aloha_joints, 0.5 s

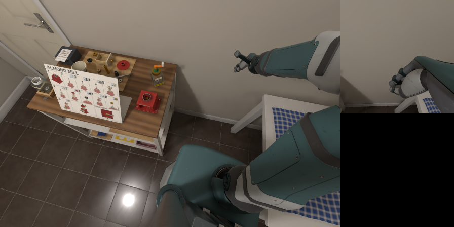R joints -8 10 128 1 31, 550 99 1182, 10 33 -94, 96 -29 0, 0, tips 15 41 124, 24 50 125, 6 51 125. Torso joints 797. Base. Head 24 66. Camera -5 197 1725, 37 16 -91, 40 -92 0
[-0.138, 0.168, 2.231, 0.021, 0.548, 0.00, 0.015, 0.041, 0.124, 0.024, 0.050, 0.125, 0.006, 0.051, 0.125, 0.797, 0.000, 0.000, 0.000, 0.414, 1.150]

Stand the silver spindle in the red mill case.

[-0.139, 0.168, 2.232, 0.020, 0.549, 0.00, 0.015, 0.044, 0.123, 0.023, 0.048, 0.124, 0.006, 0.050, 0.124, 0.797, 0.049, 0.008, 0.318, 0.414, 1.149]
